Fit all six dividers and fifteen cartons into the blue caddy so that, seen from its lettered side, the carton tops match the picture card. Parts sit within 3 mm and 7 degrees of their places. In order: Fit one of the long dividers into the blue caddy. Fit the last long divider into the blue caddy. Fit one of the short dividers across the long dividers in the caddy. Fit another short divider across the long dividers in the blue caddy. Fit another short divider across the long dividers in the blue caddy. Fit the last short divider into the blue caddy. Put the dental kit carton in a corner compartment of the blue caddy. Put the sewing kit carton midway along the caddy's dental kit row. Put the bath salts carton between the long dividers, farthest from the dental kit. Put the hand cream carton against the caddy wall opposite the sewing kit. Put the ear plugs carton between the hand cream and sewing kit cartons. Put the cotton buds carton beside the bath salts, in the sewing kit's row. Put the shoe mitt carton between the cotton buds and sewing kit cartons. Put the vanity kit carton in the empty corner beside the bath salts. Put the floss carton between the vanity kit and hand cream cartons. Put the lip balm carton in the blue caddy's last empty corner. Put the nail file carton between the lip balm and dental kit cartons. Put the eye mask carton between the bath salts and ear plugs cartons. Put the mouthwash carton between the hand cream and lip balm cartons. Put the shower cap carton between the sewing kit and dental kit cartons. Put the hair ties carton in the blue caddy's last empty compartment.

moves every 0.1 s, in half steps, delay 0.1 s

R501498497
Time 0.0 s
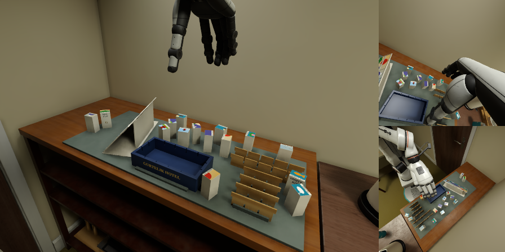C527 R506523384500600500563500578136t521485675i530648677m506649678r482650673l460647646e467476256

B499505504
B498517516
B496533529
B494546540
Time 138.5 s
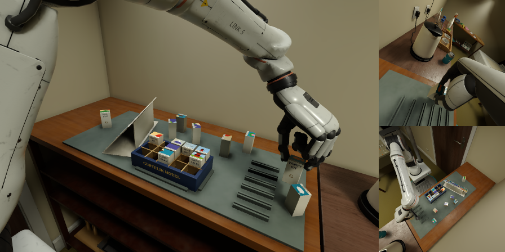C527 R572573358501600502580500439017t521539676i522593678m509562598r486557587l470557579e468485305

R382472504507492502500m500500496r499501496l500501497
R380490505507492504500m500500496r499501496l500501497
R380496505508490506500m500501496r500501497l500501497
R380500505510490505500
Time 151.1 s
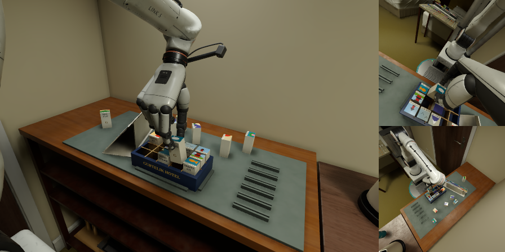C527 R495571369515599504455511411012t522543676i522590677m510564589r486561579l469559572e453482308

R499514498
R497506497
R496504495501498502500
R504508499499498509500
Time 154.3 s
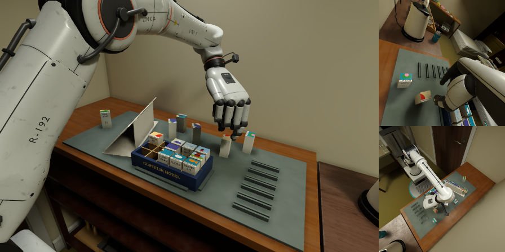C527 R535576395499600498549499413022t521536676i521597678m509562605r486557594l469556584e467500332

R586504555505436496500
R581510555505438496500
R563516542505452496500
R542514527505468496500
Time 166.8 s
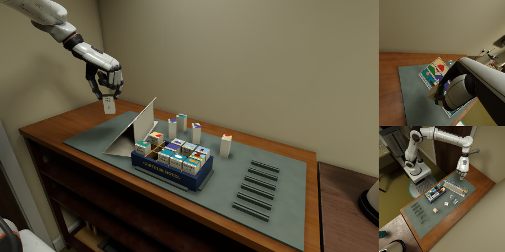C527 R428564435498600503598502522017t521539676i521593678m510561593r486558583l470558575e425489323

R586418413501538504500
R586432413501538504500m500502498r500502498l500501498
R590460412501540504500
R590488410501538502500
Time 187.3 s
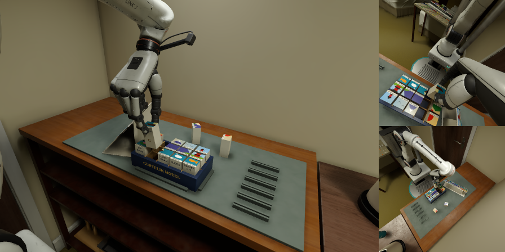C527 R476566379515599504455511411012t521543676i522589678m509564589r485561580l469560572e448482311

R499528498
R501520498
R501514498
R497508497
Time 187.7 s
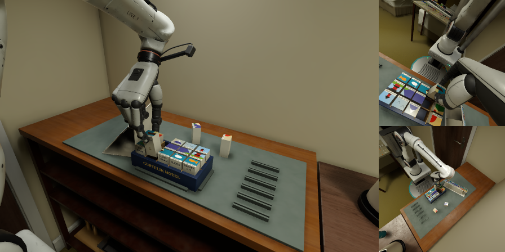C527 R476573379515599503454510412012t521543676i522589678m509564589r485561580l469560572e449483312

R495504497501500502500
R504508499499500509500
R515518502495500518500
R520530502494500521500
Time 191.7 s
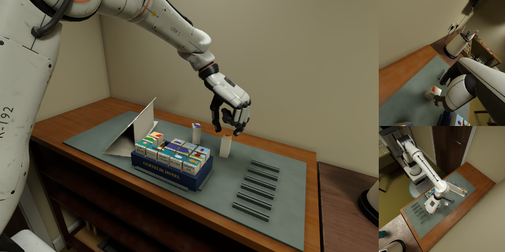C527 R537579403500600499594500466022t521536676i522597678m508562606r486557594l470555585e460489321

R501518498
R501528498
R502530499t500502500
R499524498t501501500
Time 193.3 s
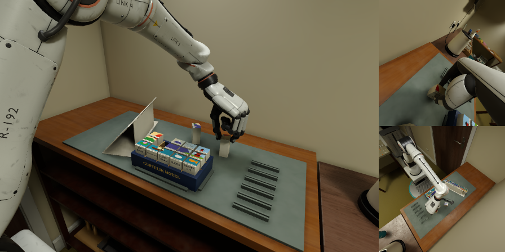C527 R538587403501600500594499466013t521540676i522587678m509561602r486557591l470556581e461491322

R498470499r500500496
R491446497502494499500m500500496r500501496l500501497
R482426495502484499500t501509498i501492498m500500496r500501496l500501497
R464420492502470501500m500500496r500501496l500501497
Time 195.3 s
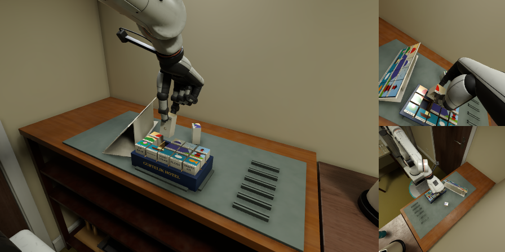C527 R488565396487599496545510589014t521541676i522587678m509564589r486561580l469560572e439476279

hold
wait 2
R499500498
hold
hold
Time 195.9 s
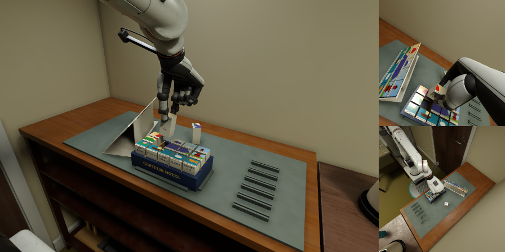C527 R488566396486599496545510589013t521541676i522587678m509564589r486561580l469560572e439476279

hold
R502516501498500501500
R504534501496502501500
R502540501
R500532500
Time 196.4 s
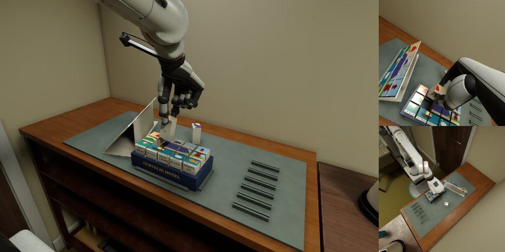C527 R489568396486599495545511588013t521541676i522587678m509564589r486561580l469560572e440476281

R499522498
R501514498
R504506499
R504504499
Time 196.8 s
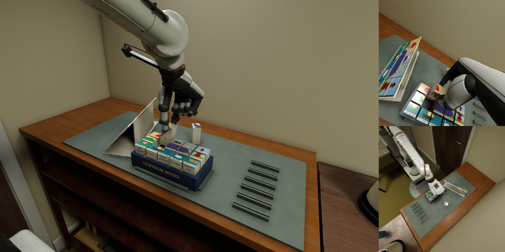C527 R489575397485599494546512588013t521541676i522587678m509564589r486561580l469560572e441476283

R497510497503500491500
R488520493505500482500
R481528493506500479500
R482536495505500482500
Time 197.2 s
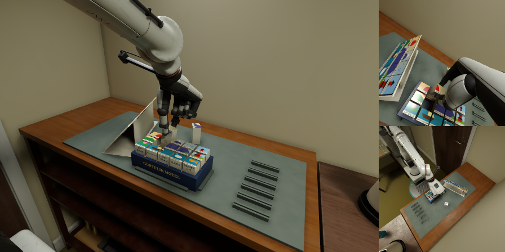C527 R489577396489599495546509588013t521541676i522587678m509564589r486561580l469560572e440476281

R489536497503498491500
R495530497t500507498i501494498
R501518498t500502500i500498500
R501510498t500499500i500501500
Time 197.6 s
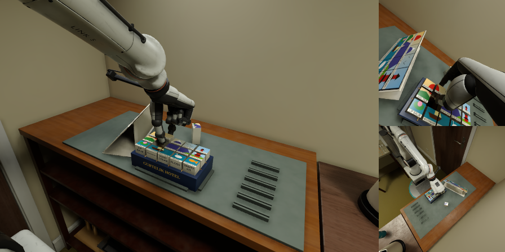C527 R486585396500600498546502589014t521541676i522587678m509564589r486561580l469560572e439476280

Rt500498500i500501500
Rt500498500i500501500
Rt500498500i499502500
Rt500496500i499506500m500499502r500499502l500499502
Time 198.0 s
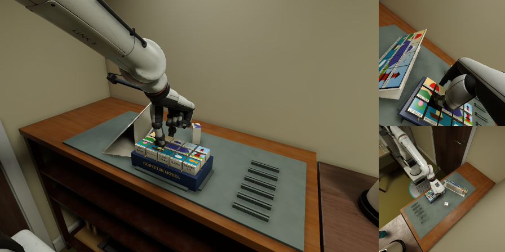C527 R487587396500600498546502589017t521538676i522589678m509564589r486561580l469560572e440476281

Ri499507500m500500503r500500505
Rt500499500i500506500m500498510r500497508l501497507
Rm500499506r500499504l501499504
R499486498m500499510r500496506l501498507
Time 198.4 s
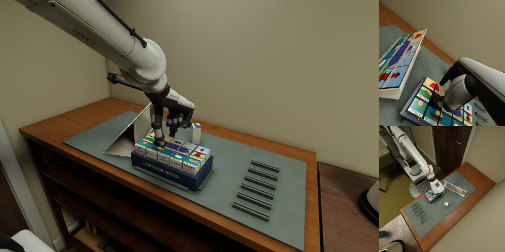C527 R487587396500600498546502589023t521535676i521596678m509563593r486560584l469558575e440476281

R500472500t500499500i500501500m500500507r500498507l501499506
R512468511500492500500t500496500i500504500m500500507
R524472524502482499500r500500503
R536482537502476499500m499500502r500500501l500500501
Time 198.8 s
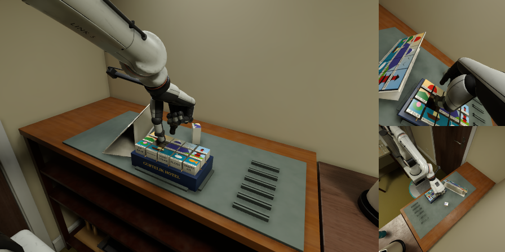C527 R487582397500600498544502590024t521534676i522598678m509562603r486557593l470556583e439476280

R544492543504470499500
R548500546504468499500
R548500548504468499500
R554500555506464500500
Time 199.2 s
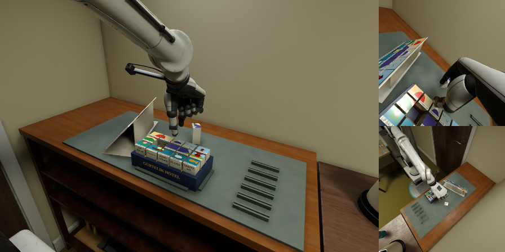C527 R496580406501600500524500597028t521532676i522601678m508562605r486557593l469556584e445477290

R560500559506460500500
R554500555506462500500
R542498542506470500500
R524498524504482501500
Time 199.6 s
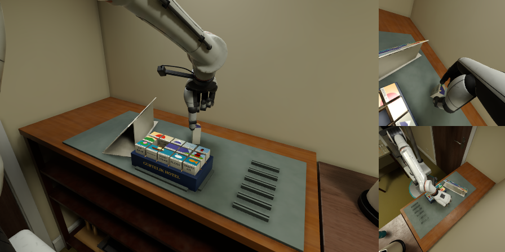C527 R507580419500600502495498600028t521532676i522601678m508562605r486557593l469556584e458482305

R511498507
hold
R499498498
hold
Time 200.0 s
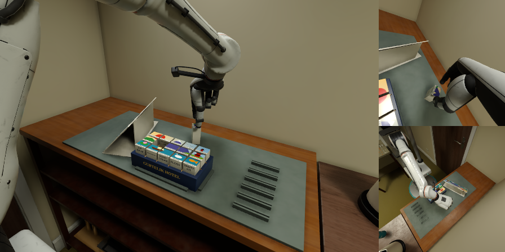C527 R511580422500600504487496599028t521532676i522601678m508562605r486557593l469556584e462485309

R498504499
R498512499499500498500
R498520501
R500526500
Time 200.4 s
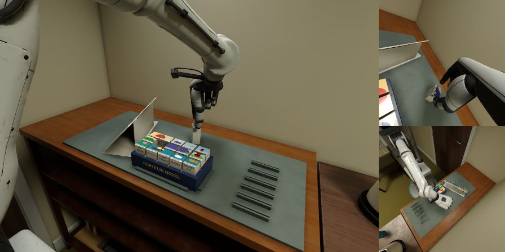C527 R511581422500600504487496599028t521532676i522601678m508562605r486557593l469556584e462485310

R499526498t501502500i500498500
R499516496t501505500i500494499m500500499r500501499l501500499
R499506496t500505500i499495500m500500501r500501500l501500500
R499500498t500504500i499495500m500500501
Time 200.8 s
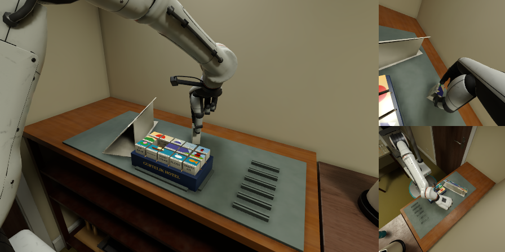C527 R511587423500600504487496599025t522534676i522599678m508562605r486557593l470556584e463486311

Rt499503500i499496500r500500501
Rt500503500i500496500
Rt500503500
Rt500502500i500496499m500501499r500500499
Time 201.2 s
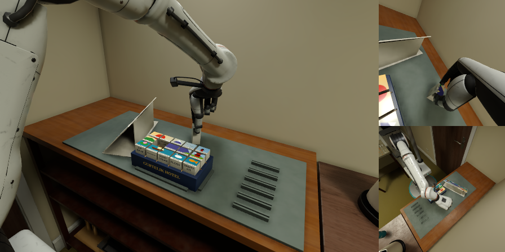C527 R511587423501600504487496599019t521538676i521595678m509561605r486557594l470556584e463486311

Rt501505499i501492498m500500496r499500496l500500497
Rt501508498i501489497m500500495l501500496
R499490498t501509498i501491498m500500495r500500496
R499478498t501510498i501491498m500500495r500500496l501501496
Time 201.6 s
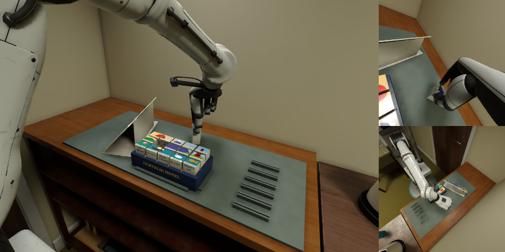C527 R511587423501600504487496599018t521538677i522593678m509562603r486557591l470556583e463486311

R496458495500496500500m500500496r500501496
R492438488498490501500m500500496r500501496l500501497
R477422473497478503500m500500496r500501496l500501497
R462422457495464504500
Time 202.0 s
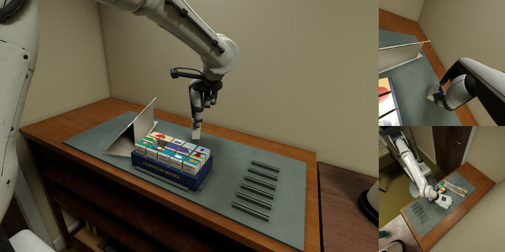C527 R510579421500600503484497599017t522538676i522593678m509562597r486557586l470557578e461484309

R449436442493452504500m500500496r500501496l500501497
R440460435489444505500
R437480431487440506500m500501497r499501497l500501497
R437494431487440504500
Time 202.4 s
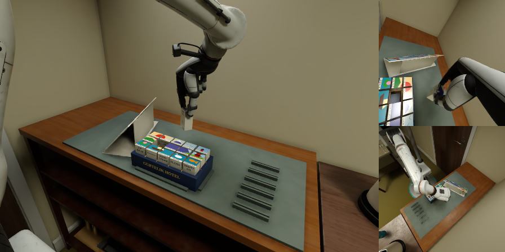C527 R499565410499600499452500588017t522538677i522593678m509562592r486558582l469558574e459482304

R437498431487440504500m500502498r499502498
R438500435487444504500
R448500447489454503500
R466500462490470503500
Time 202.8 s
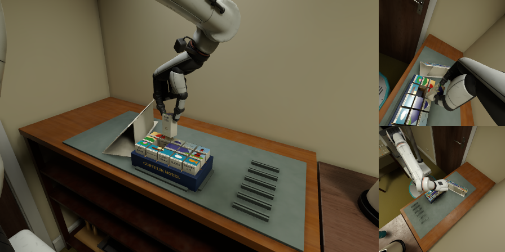C527 R486565395500600491419505559018t522538677i522593678m509564589r486560580l469559572e457481303

R481500479492482502500
R493500490
hold
hold
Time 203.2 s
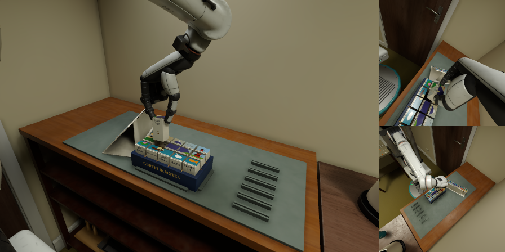C527 R481565390502599488411507546019t522538677i522593678m509564589r485560580l469559572e455481303

hold
R497516497499498498500
R496532493499496496500
R496536495
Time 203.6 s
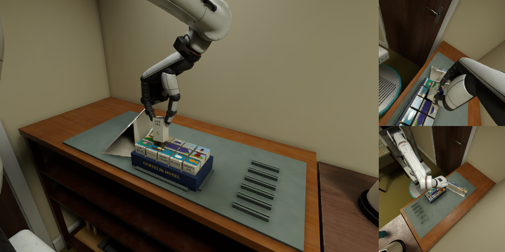C527 R481565390501599487411507546019t522538677i522593678m509564589r485560580l469559572e456481304

R499530496501500498500
R499522498
R498512499
R498506501
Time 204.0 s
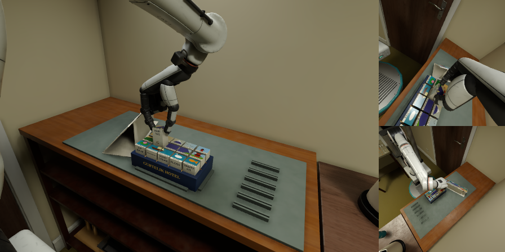C527 R481573389504599487411509545019t522538677i522593678m509564589r485560580l469559572e456481305

R499506502502500501500
R502512493511500503500
R506520479521500506500
R508524477521500506500
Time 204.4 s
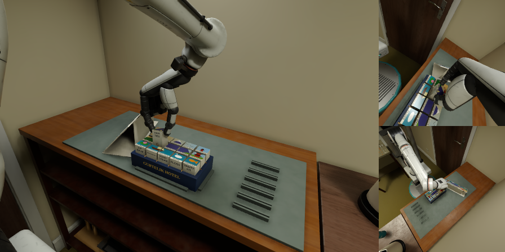C527 R481576390503599490411507545019t522538677i522593678m509564589r485560580l469559572e456481304

R505528484516500504500
R501520491
R501510496502500501500t501508498i501493498r500501500
Rt500503500i500498500
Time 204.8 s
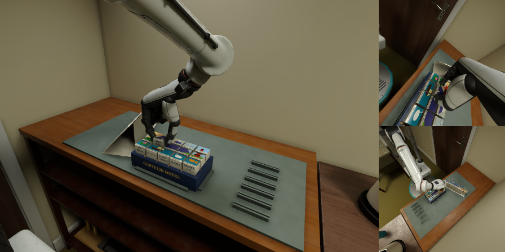C527 R482581387499600501411499545019t522538677i522593678m509564589r485560580l469559572e455480300

R499500498t500499500i500501500r500500499
Rt500498500i500501500r500499500
Rt500497500i500501500
Rt500497500i500502500
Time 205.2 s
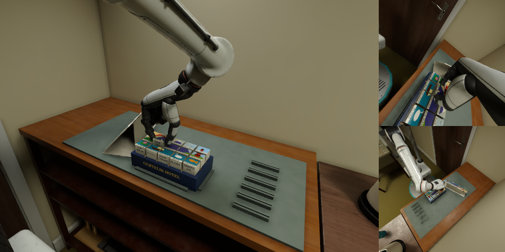C527 R482581387499600502411498545020t522538677i521595678m509564589r486560579l469559572e456480300

Rt500494500i500505500m500499502r500500502l500499502
Rt500494500m500499508r500497504l501496504
Rt500494500m500497511r500498508l501498507
Rm500498511r500499506l501499505
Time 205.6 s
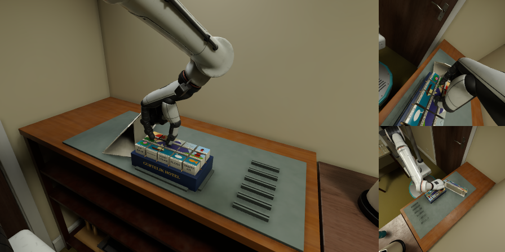C527 R482582387499600502411498545027t521533676i521599678m509563592r486559582l469557574e456480300

Rm500498506r500500504l501500503
Rm500500503r500500503l500500502
Rm500501503r500500503l500500502
Rt500499501r500500503l500500502
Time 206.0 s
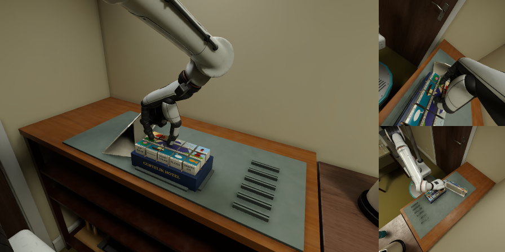C527 R482582387499600502411498545028t521531676i521600678m509560602r486557588l469556579e456480300

Rr500500503l501500502
R499496498t500500501m500501501r500500503l501500502
R499486498r500500503l501500503
R499470498t500501500
